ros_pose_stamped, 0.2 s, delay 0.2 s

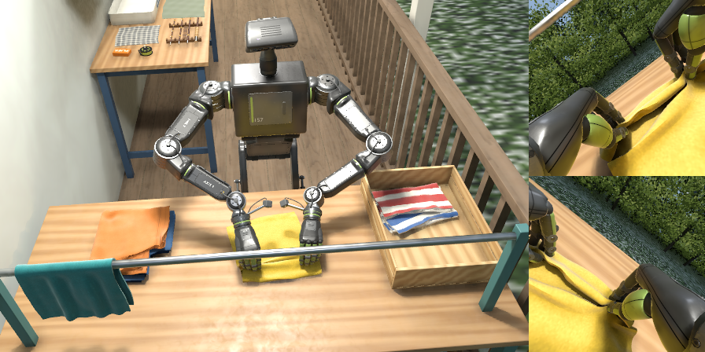R 615 -85 839, 26 13 -96, 95 16 28, 2, tips 15 36 126, 20 52 126, 3 54 127, -13 47 121, -27 49 109. L 605 72 835, 49 -13 -86, -85 14 -51, 4, tips 18 -35 125, 21 -54 126, 4 -53 126, -13 -47 122, -28 -49 109. Base. Camera 1617 -79 2119, -75 2 -66, 6 100 -3
right_pose: {position: {x: 0.6150, y: -0.0848, z: 0.8387}, orientation: {x: 0.632, y: 0.761, z: 0.135, w: 0.058}}
right_gripper: {position: 0.0020}
right_thumb: {thumb_x: 0.0148, thumb_y: 0.0358, thumb_z: 0.1264}
right_index: {index_x: 0.0199, index_y: 0.0521, index_z: 0.1260}
right_middle: {middle_x: 0.0034, middle_y: 0.0536, middle_z: 0.1271}
right_ring: {ring_x: -0.0126, ring_y: 0.0472, ring_z: 0.1213}
right_little: {little_x: -0.0271, little_y: 0.0489, little_z: 0.1093}
left_pose: {position: {x: 0.6052, y: 0.0716, z: 0.8347}, orientation: {x: -0.620, y: 0.740, z: -0.216, w: 0.150}}
left_gripper: {position: 0.0037}
left_thumb: {thumb_x: 0.0178, thumb_y: -0.0349, thumb_z: 0.1250}
left_index: {index_x: 0.0208, index_y: -0.0541, index_z: 0.1264}
left_middle: {middle_x: 0.0037, middle_y: -0.0532, middle_z: 0.1263}
left_ring: {ring_x: -0.0130, ring_y: -0.0475, ring_z: 0.1217}
left_little: {little_x: -0.0277, little_y: -0.0490, little_z: 0.1094}
base: {forward: 0.0000, left: 0.0000, turn_left: 0.000}

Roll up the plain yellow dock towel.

right_pose: {position: {x: 0.6200, y: -0.0862, z: 0.8448}, orientation: {x: 0.626, y: 0.749, z: 0.183, w: 0.118}}
right_gripper: {position: 0.0000}
right_thumb: {thumb_x: 0.0174, thumb_y: 0.0613, thumb_z: 0.1176}
right_index: {index_x: 0.0195, index_y: 0.0379, index_z: 0.1211}
right_middle: {middle_x: 0.0043, middle_y: 0.0454, middle_z: 0.1232}
right_ring: {ring_x: -0.0125, ring_y: 0.0469, ring_z: 0.1212}
left_pose: {position: {x: 0.6117, y: 0.0729, z: 0.8423}, orientation: {x: -0.614, y: 0.736, z: -0.230, w: 0.166}}
left_gripper: {position: 0.0000}
left_thumb: {thumb_x: 0.0175, thumb_y: -0.0552, thumb_z: 0.1176}
left_index: {index_x: 0.0199, index_y: -0.0415, index_z: 0.1216}
left_middle: {middle_x: 0.0044, middle_y: -0.0457, middle_z: 0.1227}
left_ring: {ring_x: -0.0127, ring_y: -0.0472, ring_z: 0.1215}
base: {forward: 0.0001, left: 0.0000, turn_left: 0.000}
